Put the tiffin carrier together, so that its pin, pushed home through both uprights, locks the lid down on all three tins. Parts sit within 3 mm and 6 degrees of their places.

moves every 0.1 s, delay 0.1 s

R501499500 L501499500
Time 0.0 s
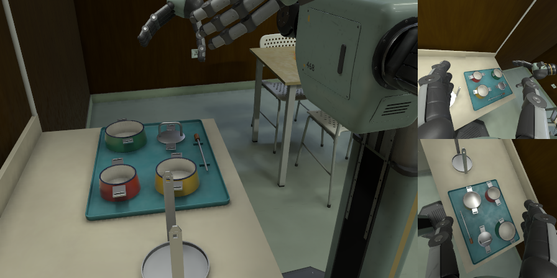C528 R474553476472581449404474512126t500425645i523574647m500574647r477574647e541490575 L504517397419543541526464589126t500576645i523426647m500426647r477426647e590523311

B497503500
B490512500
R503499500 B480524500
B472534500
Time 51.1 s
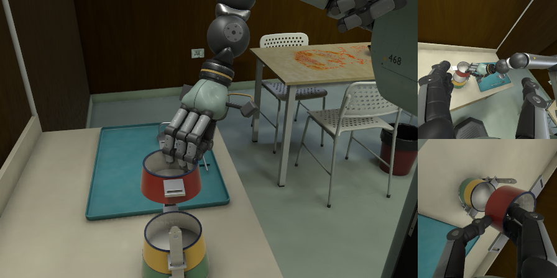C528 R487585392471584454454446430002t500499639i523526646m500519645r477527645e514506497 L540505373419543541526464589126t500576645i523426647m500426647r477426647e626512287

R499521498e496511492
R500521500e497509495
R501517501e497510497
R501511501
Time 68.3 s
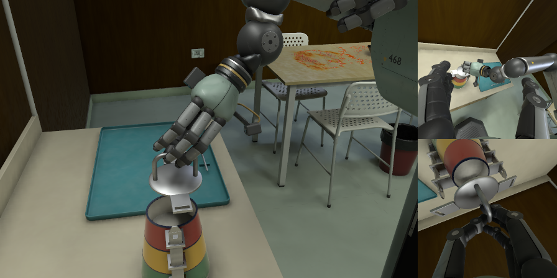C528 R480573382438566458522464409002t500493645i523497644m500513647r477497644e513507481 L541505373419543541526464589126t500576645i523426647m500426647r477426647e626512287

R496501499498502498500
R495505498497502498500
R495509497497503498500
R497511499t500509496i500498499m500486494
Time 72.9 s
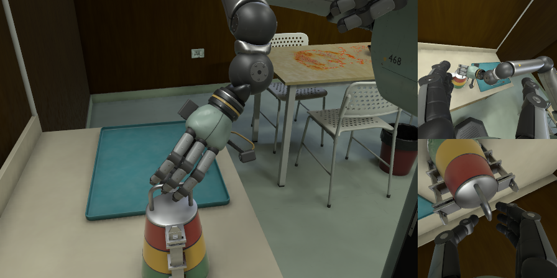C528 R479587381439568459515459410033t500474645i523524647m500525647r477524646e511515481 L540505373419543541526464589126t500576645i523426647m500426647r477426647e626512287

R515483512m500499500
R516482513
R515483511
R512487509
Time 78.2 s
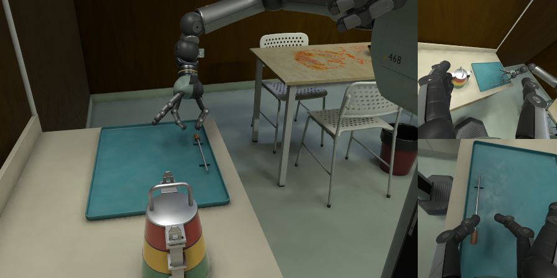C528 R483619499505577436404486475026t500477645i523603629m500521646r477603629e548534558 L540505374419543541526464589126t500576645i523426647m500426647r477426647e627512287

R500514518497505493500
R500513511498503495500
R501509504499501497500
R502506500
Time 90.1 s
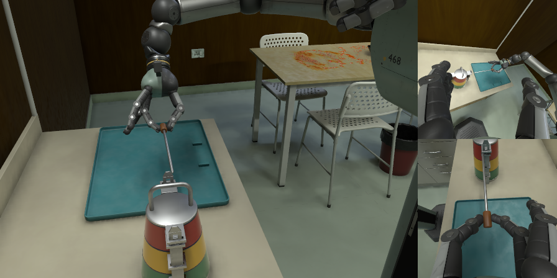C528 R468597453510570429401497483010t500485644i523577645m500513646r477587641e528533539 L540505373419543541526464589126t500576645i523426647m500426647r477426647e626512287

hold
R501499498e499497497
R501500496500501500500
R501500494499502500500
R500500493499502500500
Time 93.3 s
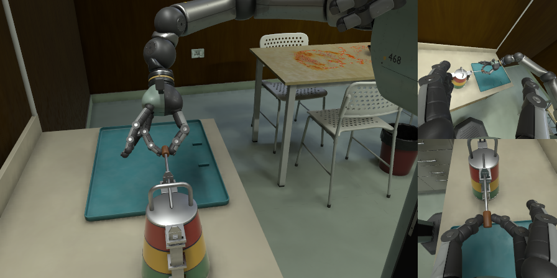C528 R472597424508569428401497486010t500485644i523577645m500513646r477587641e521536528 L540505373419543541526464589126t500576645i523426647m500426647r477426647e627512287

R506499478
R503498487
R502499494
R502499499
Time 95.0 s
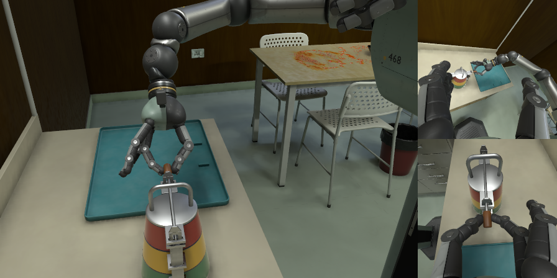C528 R475597407509570429401497485010t500485644i523577645m500513646r477587641e515537517 L540505373419543541526464589126t500576645i523426647m500426647r477426647e627512287

R502499496
R502499498
hold
hold
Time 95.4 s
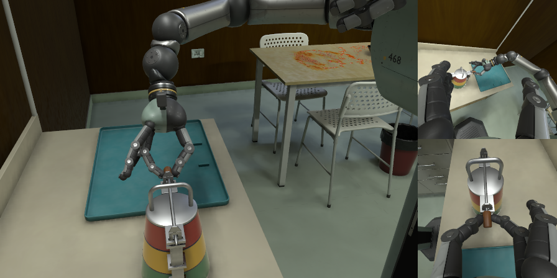C528 R475597405509570429401497485010t500485644i523577645m500513646r477587641e515538515 L540505373419543541526464589126t500576645i523426647m500426647r477426647e627512287

hold
Rt500505498m500491496
Rt500499500m500499500r500501500
Rm500501500
Rt500499500
Rt500499500
Rt500499500m500500499r500499501
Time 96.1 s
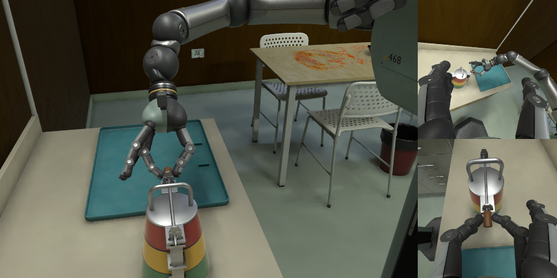C528 R475597405509570429401497485014t500484645i523577645m500515647r477587641e515538515 L540505373419543541526464589126t500576645i523426647m500426647r477426647e627512287

Rt500495500i500502499m500505500r500499501
Rt500491500i500513493m500510500r500507495
Ri500517491m500510500
Rt500494500i500516490m500506500r500512491
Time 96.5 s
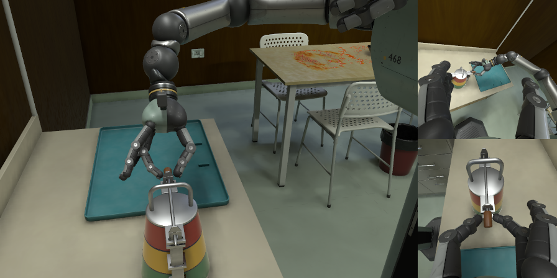C528 R475597405509570429401497485022t500480645i523580644m500519646r477589640e515538515 L540505373419543541526464589126t500576645i523426647m500426647r477426647e627512287

Ri500513491
Rt500498500i500508493
R500499502i500508493
R500498504i500504497r500504496
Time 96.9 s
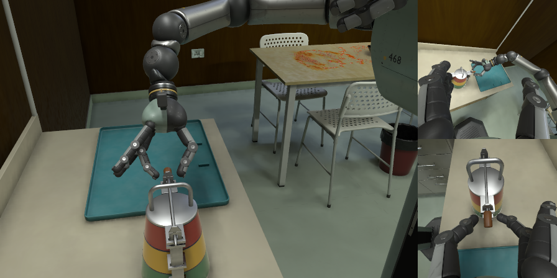C528 R475597405509570429401497485033t500474645i523597634m500525646r477599633e515538515 L540505373419543541526464589126t500576645i523426647m500426647r477426647e627512287

R500495508i500504496
R499492512500501501500i500504497
R498488516500503501500r500504496
R498484521500505500500r500504496e506491517
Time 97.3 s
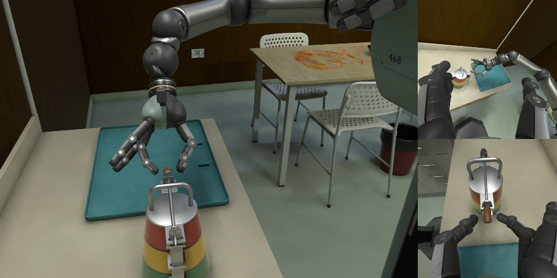C528 R475596408508570429401497486034t500473645i523601630m500525646r477599632e516537518 L540505373419543541526464589126t500576645i523426647m500426647r477426647e627512287

R498480524500508500500
R498476525500510500500
R498476524500511500500
R498479521500510500500
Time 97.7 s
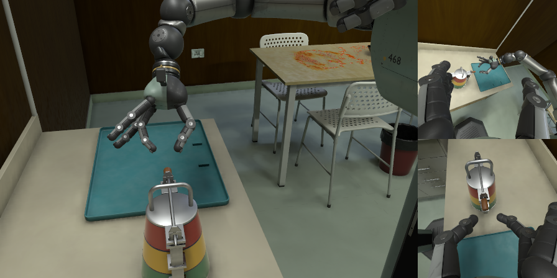C528 R473588417500570428400496497034t500473645i523602629m500525646r477599633e520534527 L540505373419543541526464589126t500576645i523426647m500426647r477426647e627512287

R499484515500507500500r500504496
R499489510500505500500
R500493506
hold
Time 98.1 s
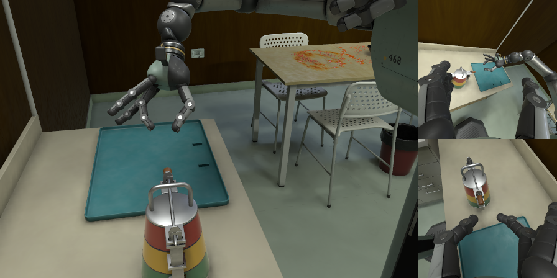C528 R472581424491570429400497509034t500473645i523603629m500525646r477598633e524532534 L541505373419543541526464589126t500576645i523426647m500426647r477426647e627512287

Rr500504496
hold
hold
hold
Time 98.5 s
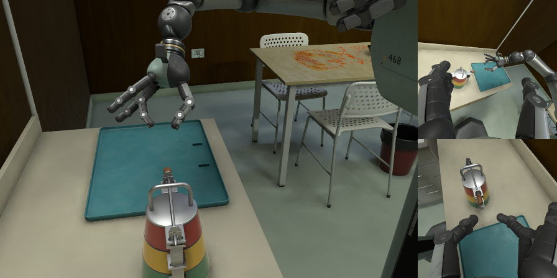C528 R472580425491570429400497509034t500473645i523603629m500525646r477598633e525532534 L540505373419543541526464589126t500576645i523426647m500426647r477426647e627512287

Rr500504496
hold
hold
hold
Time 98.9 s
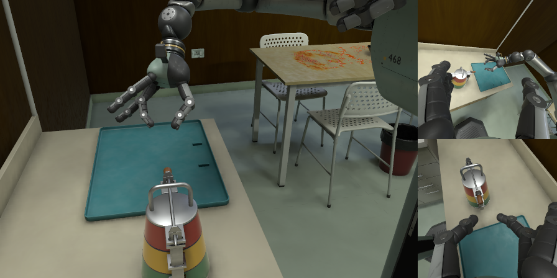C528 R472580425491570429400497509034t500473645i523603629m500525646r477598633e525532534 L540505373419543541526464589126t500576645i523426647m500426647r477426647e627512287

Rr500506494
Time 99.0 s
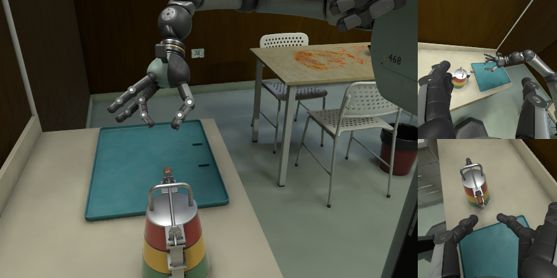C528 R472580425491570429400497509034t500473645i523603629m500525646r477598633e525532534 L540505373419543541526464589126t500576645i523426647m500426647r477426647e627512287

hold
Rr500504496
Rr500504496
hold
Rr500504496
hold
hold
hold
Rr500504496
hold
hold
hold
Rr500506494
hold
Rr500504496
Rr500504496
hold
Rr500504496
hold
hold
hold
Rr500504496
hold
hold
Rr500506494
hold
Rr500504496
Rr500504496
hold
Rr500504496
hold
hold
hold
Rr500504496
hold
hold
hold
Rr500506494
hold
Rr500504496
Rr500504496
hold
Rr500504496
hold
hold
hold
Rr500504496
hold
hold
Rr500506494
hold
Rr500504496
Rr500504496
hold
Rr500504496
hold
hold
hold
Rr500504496
hold
hold
hold
Rr500506494
hold
Rr500504496
Rr500504496
hold
Rr500504496
hold
hold
hold
Rr500504496
hold
hold
Rr500506494
hold
Rr500504496
Rr500504496
hold
Rr500504496
hold
hold
hold
Rr500504496
hold
hold
hold
Rr500506494
hold
Rr500504496
Rr500504496
hold
Rr500504496
hold
hold
hold
Rr500504496
hold
hold
hold
Rr500504496
hold
hold
hold
Rr500504496
hold
hold
hold
hold
Rr500504496
hold
hold
hold
Rr500504497
hold
hold
Rr500504496
hold
Rr500504497
Rr500502498
Rr500504496
Rr500502498
done
